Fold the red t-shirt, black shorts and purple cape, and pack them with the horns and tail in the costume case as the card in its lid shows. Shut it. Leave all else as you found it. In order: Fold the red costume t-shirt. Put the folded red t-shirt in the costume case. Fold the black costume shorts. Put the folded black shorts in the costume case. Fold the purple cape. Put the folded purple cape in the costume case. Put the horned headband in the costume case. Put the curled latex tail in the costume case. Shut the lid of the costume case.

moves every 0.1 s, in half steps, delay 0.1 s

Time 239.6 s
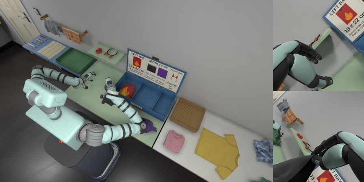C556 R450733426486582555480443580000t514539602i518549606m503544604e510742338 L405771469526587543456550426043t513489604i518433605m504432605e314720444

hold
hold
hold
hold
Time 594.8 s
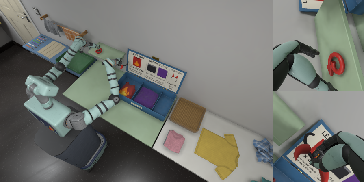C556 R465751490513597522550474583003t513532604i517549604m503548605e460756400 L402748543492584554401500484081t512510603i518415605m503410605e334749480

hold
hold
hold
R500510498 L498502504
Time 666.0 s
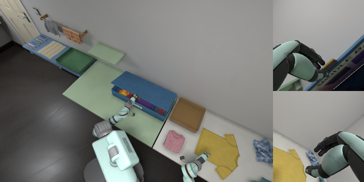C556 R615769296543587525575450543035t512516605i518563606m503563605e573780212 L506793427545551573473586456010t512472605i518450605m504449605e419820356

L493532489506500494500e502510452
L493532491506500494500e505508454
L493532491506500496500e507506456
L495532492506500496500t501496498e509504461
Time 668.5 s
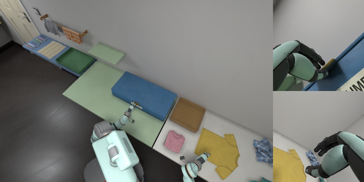C556 R615769296543587525575450543035t512516605i518563606m503563605e573780212 L503817424549536580482593469009t512472605i518450605m504449605e417822340

L498502500502500498500t501497499
L498504498
L498504498t501499500
L498504500t500502500
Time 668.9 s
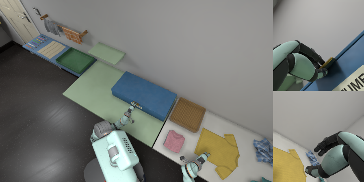C556 R615769296544587525575450543035t512516605i518563606m503563605e573780212 L503818424549535580482594470007t513469604i518450605m504449605e416821342

L498504500t500503501
L498504500500498500500
L498504500i500501500
L500504500500500500500t500501500i500502500
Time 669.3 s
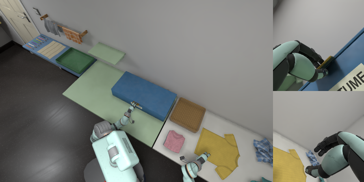C556 R615769296544587525575450543035t512516605i518563606m503563605e573780212 L503819423548534581482594471011t513471604i518448605m504448606e416821342

Lm500503499
Li500504499
Lm500504499
Li500505499m500505499
Rt500497500i500503500m500503500 L498502502t500503500i500502499m500502499
L496502500i500501499m500501498
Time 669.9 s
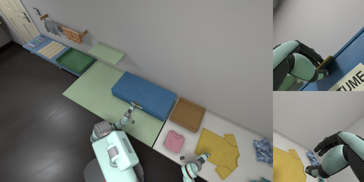C556 R615769296543587525575450543035t512516605i518563606m503563605e573780212 L503819423548534581483594471012t513472604i518447606m503447606e416821342

Rt500496500i500504500m500504500 L494504498t500505500i499498498m500498498
Rt500495500i500505500m500505500 L492502493t500506500i499496498m500496498
L489500491
Rt500494500i500505500m500505500 L487498489498500500500t500506500i500495500m500495499
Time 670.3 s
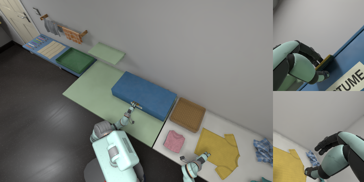C556 R615769296543587525575450543043t512512605i518567606m503568605e573780212 L503820423548534581482594471021t513477604i517443605m503443605e415821341

Rt500496500 L487498487t500505500i500495501m500495501
Rt501495500i500505500m500505500 L487498485t500506500i500494501m500494501
L487496487498500502500t500505500i500496501m500495501
Rt500496500i500504500m500504500 L487498487t500506500i500495500m500495500
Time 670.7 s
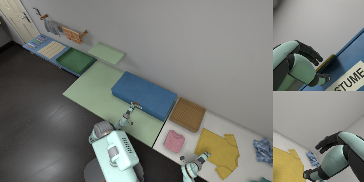C556 R615769296544587525575450543054t512506605i518573606m503573605e573780212 L500820420548535580482594470033t513483604i517438605m503438605e413820339

Rt500495500i500504500m500504500 L485498487498500502500
Ri500504500m500504500 L485496489t500506500i500495500m500495500
Rt500495500i500504500m500505500 L487496491498502500500t500504500
Ri500503500 L488496493496502502500t500506500i500493500m500494500
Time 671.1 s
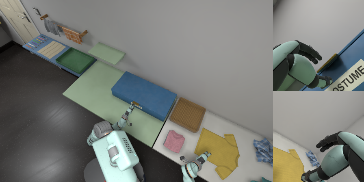C556 R615769296543587525575450543064t513501605i518578606m503578605e573780212 L497820417548537580481593468044t512489604i517433605m503432605e410818336

Rt500495500i499505500m500505500 L488496493496500502500t500504500i500496500m500496500e488494493
Rm500503500 L486494493496500502500t500508500i500492500m500492500e488492493
Rt500496500i500504500m500504500 L486494495496500504500t500504500i500497500m500497500e488492493
Rt500497500 L486494497496500504500t500508500i500493500m500493500e488492495
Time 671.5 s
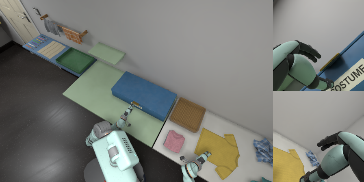C556 R615769296543587525575450543075t513495605i518584606m503583605e573780212 L495819416548540578479591465056t512495605i517426605m503426605e407817334

Rt500496499i500503499m500505500 L486492497496500504500t500504500i500497500m500496500e488494495
L486492497494498504500t500508500i500492500m500491500e493494491
Rt500497499i500504499m500504500 L488492499494498502500t500504500i500496500m500496500
L490494499496500502500t501507499i500494499m500492500
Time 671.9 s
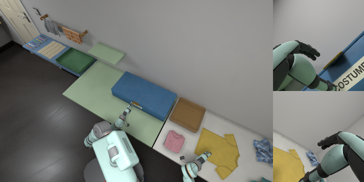C556 R615769296543587525575450543080t512492604i518585605m503588605e573780212 L492818415546545576477589461071t512503605i517419606m503419605e405815332

L492496499t501505499i500495499m500494500e489494507
Li500495499
Lt500502499
hold
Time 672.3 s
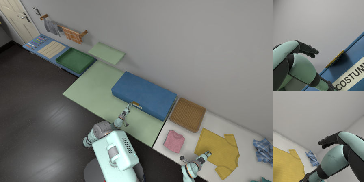C556 R615769296543587525575450543080t512490603i518589604m503590605e573780212 L491818415546547576476588460081t513509604i518411604m503411605e403814333

hold
hold
hold
R498498498 L498500502
hold
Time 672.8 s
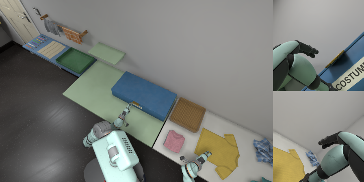C556 R615769296543587525575450543080t512490603i518589604m503590605e573780212 L491818415546547576476588460081t513510603i518411604m503411605e403814333

hold
hold
hold
R498496500
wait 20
B497498500
B487493500
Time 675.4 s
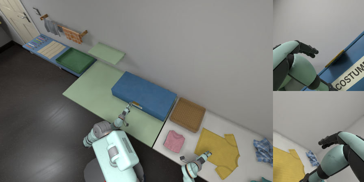C556 R615769296543587525575450543080t512490603i518589604m503590605e573780211 L491818415546547576476588460081t513510603i518411604m503411605e403814332

L496496498500500500500 B474485500
L493490489 B463478500
L493488485 B459476500
B461477500
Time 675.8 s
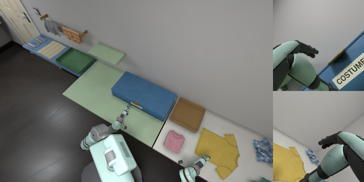C556 R610769287543587524575450543080t512490603i518589604m503590605e567780201 L485819406546547575476588459081t513510603i518411604m503411605e397814322

B469482500
B482490500
hold
hold
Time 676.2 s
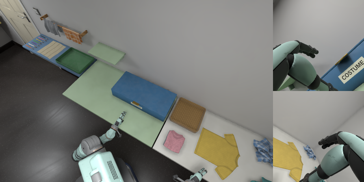C556 R600768270544586525575449542080t512490603i518589604m503590605e559780188 L476817390546546576476589460081t513510603i518411604m503411605e389814309

hold
hold
hold
hold
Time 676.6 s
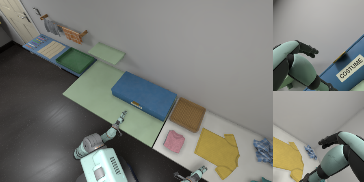C556 R602769273543587525575450543080t512490603i518589604m503590605e559780188 L477818392546547575476588459081t513510603i518411604m503411605e389814309

hold
hold
hold
hold
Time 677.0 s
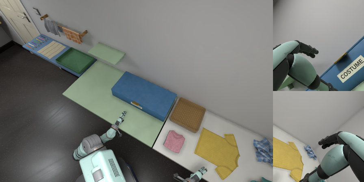C556 R601769273543587525575450543080t512490603i518589604m503590605e559780188 L477818392546547575476588460081t513510603i518411604m503411605e389814309

hold
hold
hold
hold
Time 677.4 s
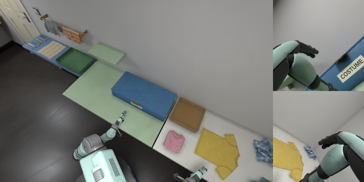C556 R601769273544587525575450543080t512490603i518589604m503590605e559780188 L477818392546547575476588460081t513510603i518411604m503411605e389814309

hold
hold
hold
hold
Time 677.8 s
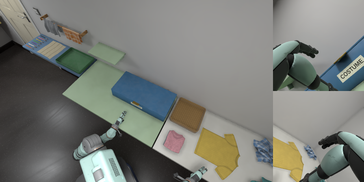C556 R601769273543587525575450543080t512490603i518589604m503590605e559780188 L477818392546547575476588460081t513510603i518411604m503411605e389814309

hold
hold
hold
hold
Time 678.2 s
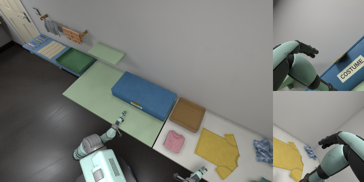C556 R601769273543587525575450543080t512490603i518589604m503590605e559780188 L477818392546547575476588460081t513510603i518411604m503411605e389814309

hold
hold
hold
hold
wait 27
done
